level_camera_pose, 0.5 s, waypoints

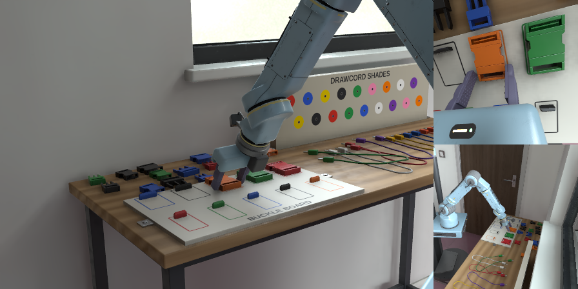R 36 334 1055, -28 86 42, 83 0 55, 53. Base. Camera 1160, -1 24 97, 100 3 0
R509584514472586542583500555053 B500500500

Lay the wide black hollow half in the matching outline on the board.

R509581514472586542583500555055
